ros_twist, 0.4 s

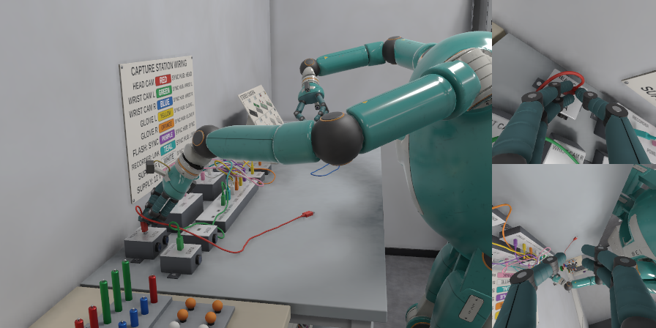R 414 -308 1005, -12 74 -67, -97 7 25, 23, tips 0 -21 145, 12 19 147, -12 19 147. L 708 332 889, 67 0 -74, 39 -85 35, 1, tips 0 10 146, 12 -10 147, -12 -6 147. Base. Camera 201 1359 1275, 25 -94 -24, -97 -25 -3

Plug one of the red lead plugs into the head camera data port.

right_twist: {linear: {x: 0.000, y: 0.000, z: 0.000}, angular: {x: 0.00, y: 0.00, z: 0.00}}
right_gripper: {position: 0.023}
right_thumb: {thumb_x: 0.000, thumb_y: 0.000, thumb_z: 0.000}
right_index: {index_x: 0.000, index_y: 0.000, index_z: 0.000}
right_middle: {middle_x: 0.000, middle_y: 0.000, middle_z: 0.000}
left_twist: {linear: {x: -0.001, y: -0.001, z: -0.004}, angular: {x: 0.00, y: 0.00, z: 0.00}}
left_gripper: {position: 0.000}
left_thumb: {thumb_x: 0.000, thumb_y: -0.026, thumb_z: -0.011}
left_index: {index_x: 0.000, index_y: 0.024, index_z: -0.009}
left_middle: {middle_x: 0.000, middle_y: 0.009, middle_z: -0.008}
cmd_vel: {linear: {x: 0.000, y: 0.000}, angular: {z: 0.000}}
